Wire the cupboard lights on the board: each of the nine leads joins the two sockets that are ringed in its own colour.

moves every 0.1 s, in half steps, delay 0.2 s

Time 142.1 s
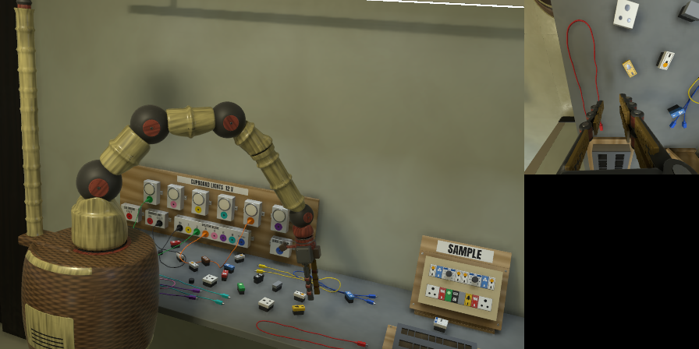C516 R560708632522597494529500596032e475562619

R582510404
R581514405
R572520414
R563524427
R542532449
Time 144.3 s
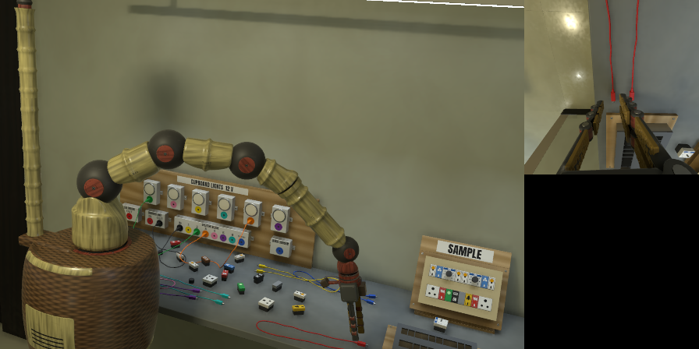C516 R591720597523597493529500596032e492587598

R502540504
R502558504
R504556501
R498548499
R494532498
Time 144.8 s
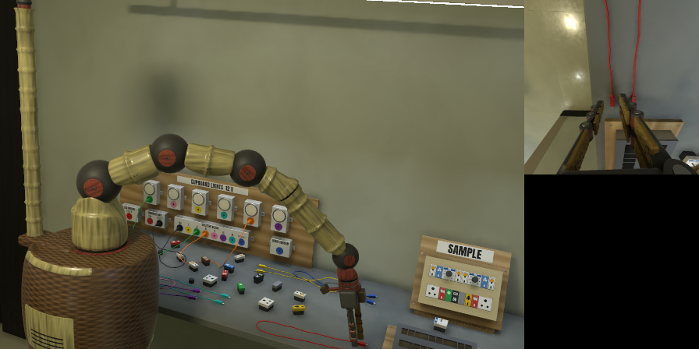C516 R592727598522597493529500596030e494594599

R496512499500500497500
hold
hold
R496504499499500502477
hold
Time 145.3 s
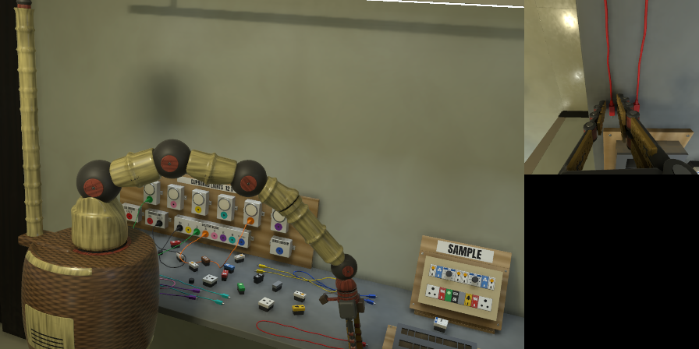C516 R592735598523597493529500596022e495601599

hold
hold
hold
hold
hold
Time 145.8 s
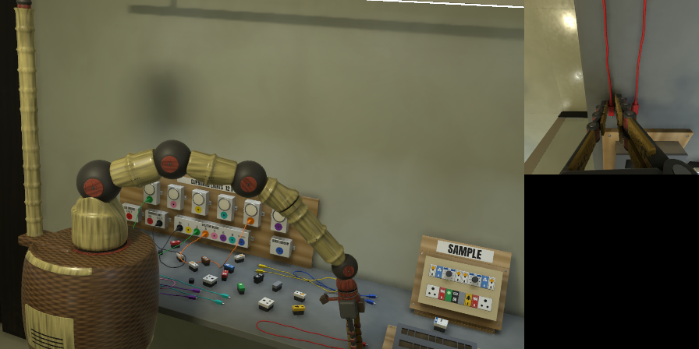C516 R592735598523597493529500596012e495601599

hold
hold
hold
hold
hold
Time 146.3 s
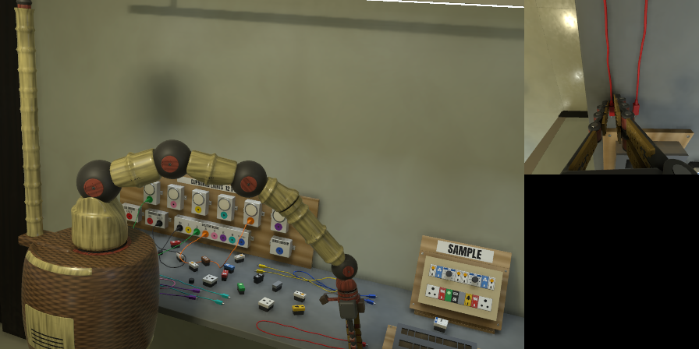C516 R592735598523597493529500596010e495601599

R492472501
R488440506500498500500
R483402517500488500500
R470384525500478500500
R459376532500464500500
R453378538500450503500
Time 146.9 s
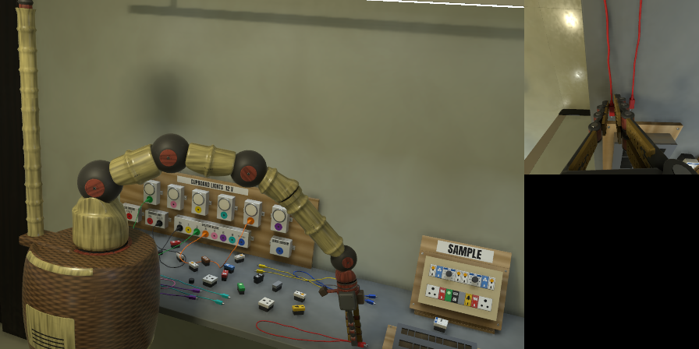C516 R591725599524597493526500597010e492590599

R449382540500440503500
R451384541500434503500
R451384541500430503500
R452384539500428503500
R458378534500426503500
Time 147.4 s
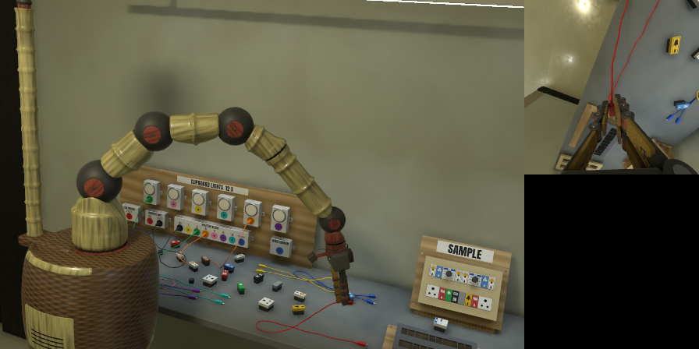C516 R579695609525597504481501598010e481561601

R465374529500428503500
R475368521500432503500
R479368515502436504500
R489362509503442502500
R492362504502450501500
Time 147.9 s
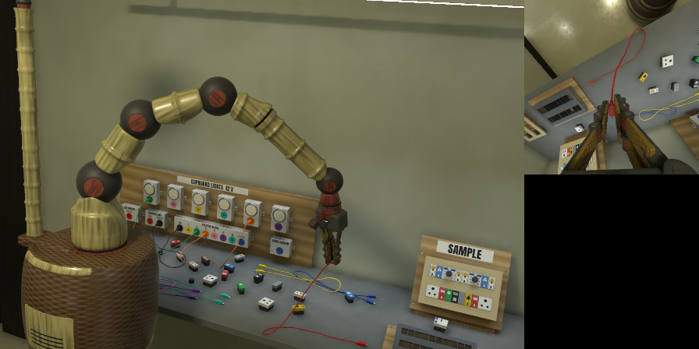C516 R569664618517597517426501567010e468541600

R494360501500468500500
R495360496500484500500
R497358493
R500360490500496503500
R502360487
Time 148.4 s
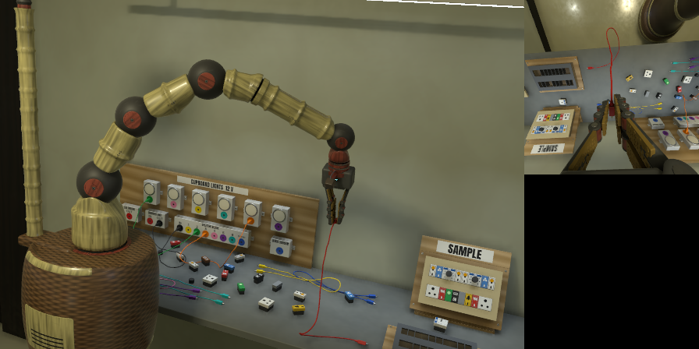C516 R568629619510597522407501537010e460530598

R506364485
R508364481
R505364479
R498364476
R489364475
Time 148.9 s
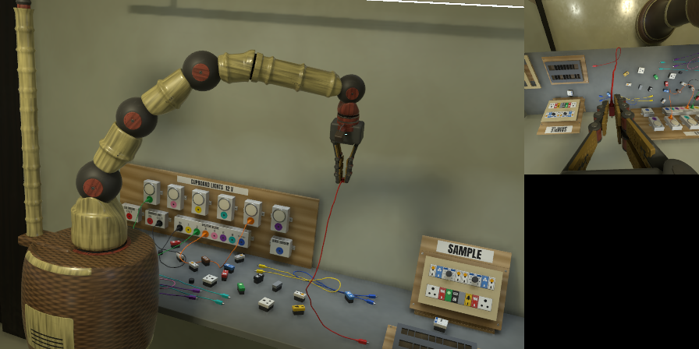C516 R569594616508597522406500535010e458526596

R475366472
R461370472
R442380471
R425388471
R405402471
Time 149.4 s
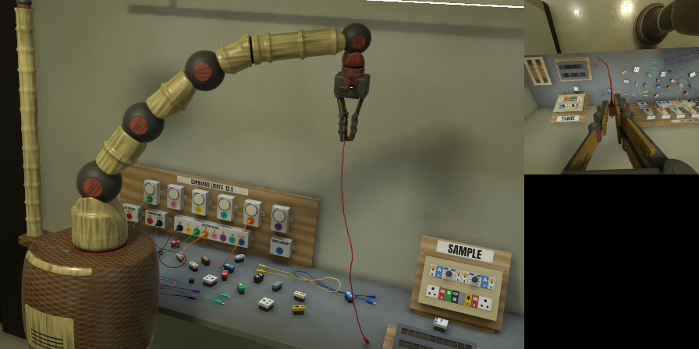C516 R566560610508597522406500535010e459525594

R391416470500500500500
R381432471
R377446473
R374462473
R373472475
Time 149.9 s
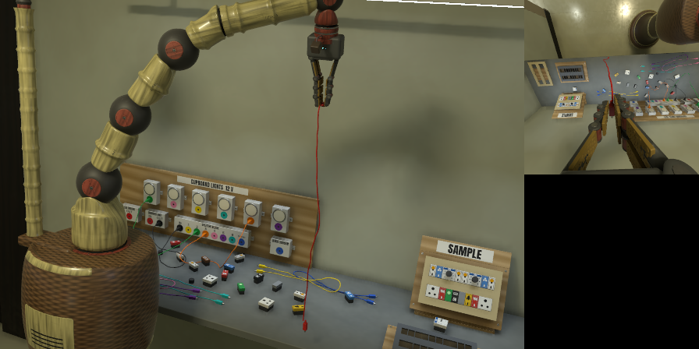C516 R541537602509597523407500536010e438511591

R372480476
R370488478
R381494481
R396498484
R419500486
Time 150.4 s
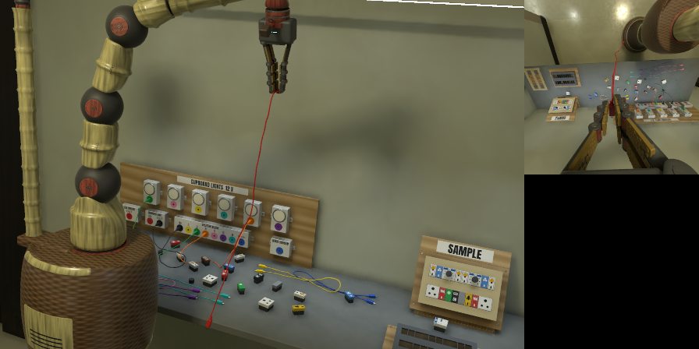C516 R508531596509597523407501536010e405500592

R441500489
R467500494
R488500496
hold
hold
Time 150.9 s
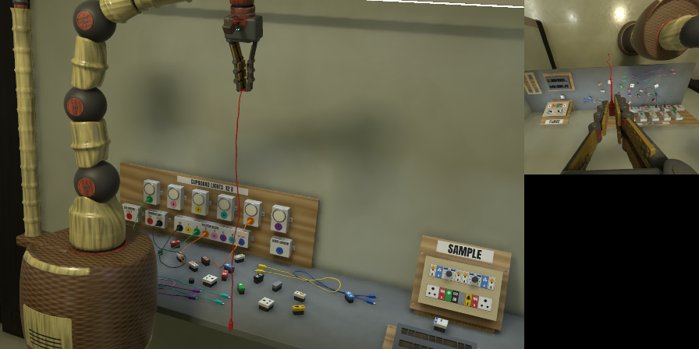C516 R489531594509597522407500536010e387499594

hold
hold
hold
R492496497
hold
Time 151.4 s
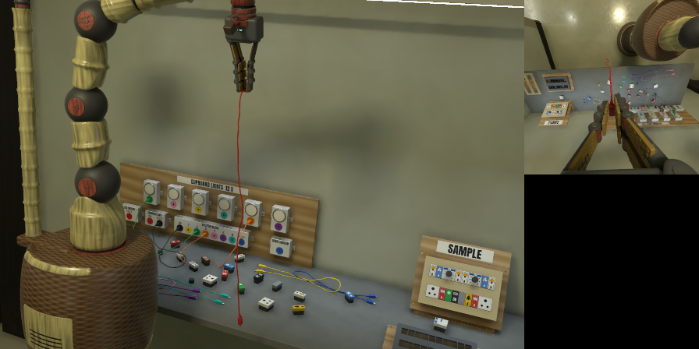C516 R489532593508597522406500535010e387499594

hold
hold
hold
hold
hold
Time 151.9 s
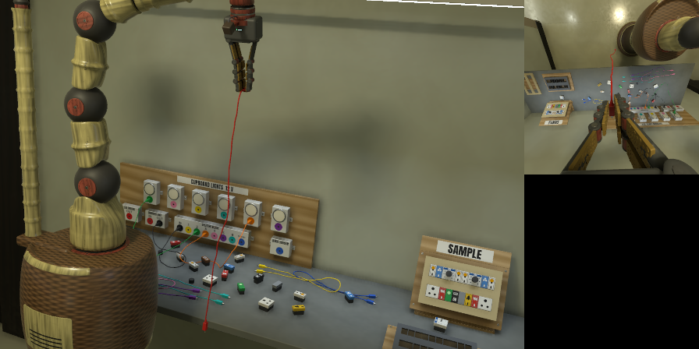C516 R489532593508597522406500535010e387499594

hold
hold
hold
hold
hold
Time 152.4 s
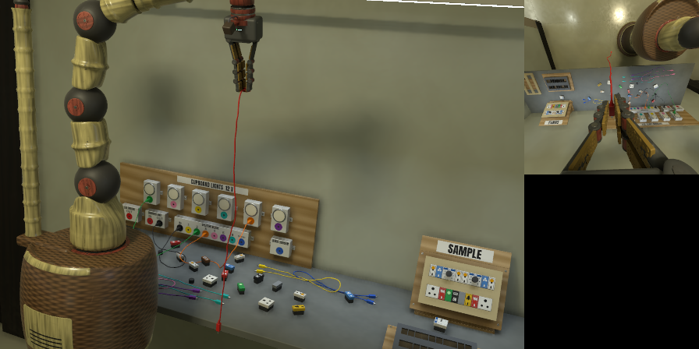C516 R489532593508597522406500535010e387499594

hold
hold
hold
hold
hold
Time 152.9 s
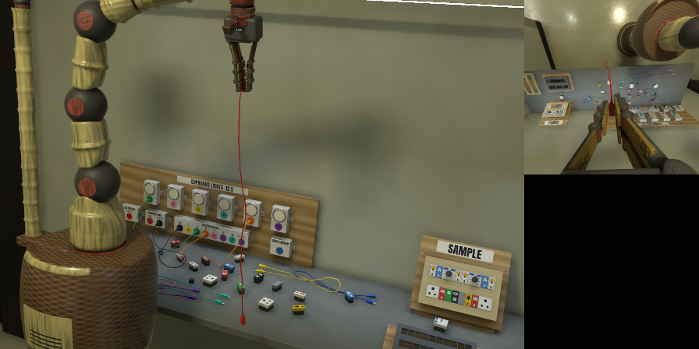C516 R489532593508597522406500535010e387499594

hold
hold
hold
hold
hold
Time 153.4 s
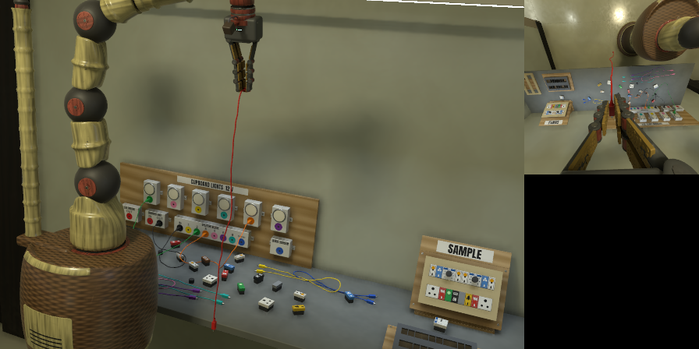C516 R489532593508597522406500535010e387499594

hold
hold
hold
hold
hold
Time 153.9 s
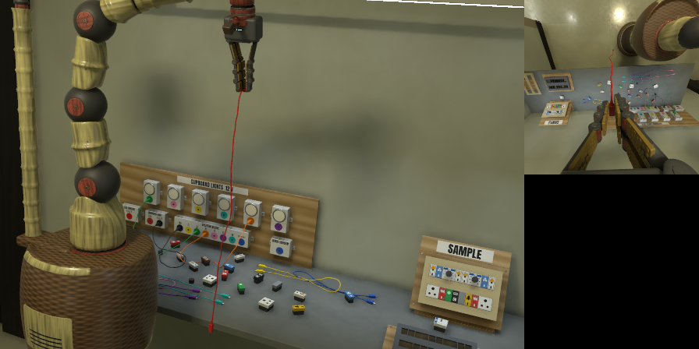C516 R489532593508597522406500535010e387499594

hold
hold
hold
hold
hold
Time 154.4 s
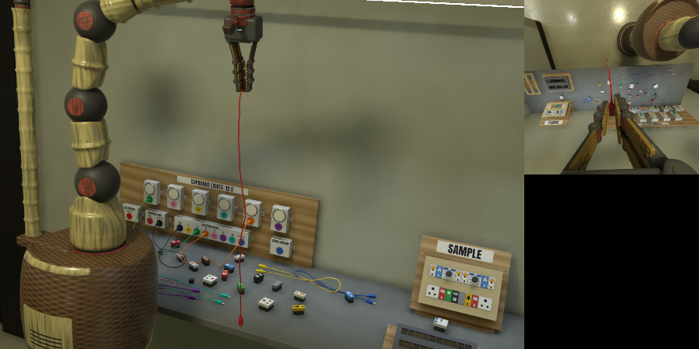C516 R489532593508597522406500535010e387499594

hold
hold
hold
hold
hold
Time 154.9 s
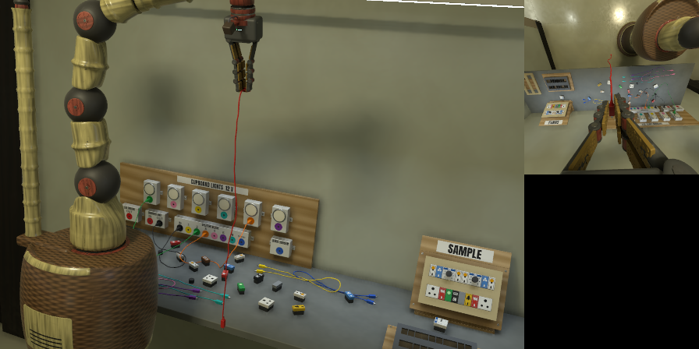C516 R489532593508597522406500535010e387499594

hold
R484490535
R469484577
R456480609
R449478621
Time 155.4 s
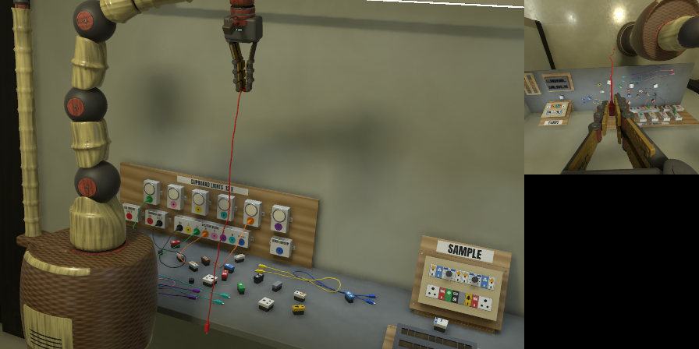C516 R488531596508597523407499536010e386499594

R449478629
R451480630
R451482630
R449480629
R448482627504500501500
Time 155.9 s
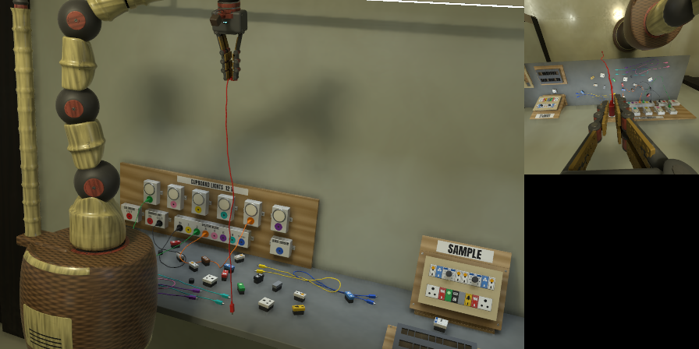C516 R476527627509597521407501536010e377499592

R445486631
R442488631
R441490630
R440494627
R439500626
